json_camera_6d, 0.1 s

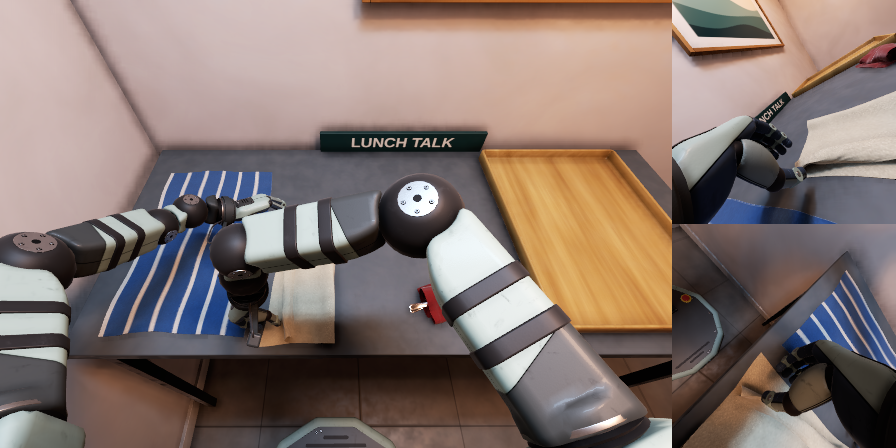R -135 193 615, 48 53 70, -87 22 43, 30, tips 13 18 104, 17 61 105, 4 61 105, -11 61 102. L -138 -1 766, 52 51 68, -69 72 -1, 30, tips 13 -18 104, 17 -61 105, 3 -60 106, -10 -61 102. Base. Head 0 53. Camera 650, 0 -61 -80
{"right": {"position": [-0.135, 0.193, 0.615], "rotation": [-0.079, 0.818, -0.569, -0.874, 0.218, 0.434], "gripper": 0.030, "thumb": [0.013, 0.018, 0.104], "index": [0.017, 0.061, 0.105], "middle": [0.004, 0.061, 0.105], "ring": [-0.011, 0.061, 0.102]}, "left": {"position": [-0.138, -0.001, 0.766], "rotation": [0.498, 0.466, -0.732, -0.691, 0.723, -0.010], "gripper": 0.030, "thumb": [0.013, -0.018, 0.104], "index": [0.017, -0.061, 0.105], "middle": [0.003, -0.060, 0.106], "ring": [-0.010, -0.061, 0.102]}, "base": [0.000, 0.000, 0.000], "head": [-0.001, 0.918]}

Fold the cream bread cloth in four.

{"right": {"position": [-0.137, 0.188, 0.607], "rotation": [-0.085, 0.810, -0.580, -0.938, 0.132, 0.322], "gripper": 0.031, "thumb": [0.013, 0.017, 0.104], "index": [0.017, 0.061, 0.106], "middle": [0.004, 0.061, 0.105], "ring": [-0.010, 0.061, 0.103]}, "left": {"position": [-0.140, -0.007, 0.757], "rotation": [0.540, 0.517, -0.664, -0.752, 0.651, -0.105], "gripper": 0.031, "thumb": [0.013, -0.017, 0.104], "index": [0.018, -0.061, 0.106], "middle": [0.003, -0.060, 0.105], "ring": [-0.010, -0.061, 0.102]}, "base": [0.000, 0.000, 0.000], "head": [-0.002, 0.918]}
